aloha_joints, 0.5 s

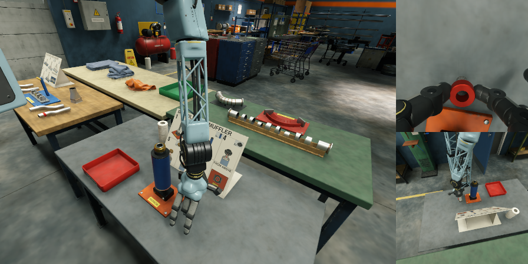R joints 18 83 -16 107 118 19 47, 457 -273 63, 0 1 -100, -99 12 0, 27, tips 0 -26 175, 30 94 176, 0 25 178, -30 94 177. Torso joints 884. Base. Camera 37 -438 702, 78 30 -54, 38 -92 4
[0.314, 1.449, -0.283, 1.861, 2.062, 0.326, 0.824, 0.18, 0.000, -0.026, 0.175, 0.030, 0.094, 0.176, 0.000, 0.025, 0.178, -0.030, 0.094, 0.177, 0.884, 0.000, 0.000, 0.000]

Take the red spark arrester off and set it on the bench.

[0.314, 1.462, -0.283, 1.848, 2.066, 0.326, 0.823, 0.08, 0.000, -0.015, 0.172, 0.030, 0.093, 0.177, 0.000, 0.004, 0.170, -0.030, 0.092, 0.176, 0.884, 0.000, 0.000, 0.000]
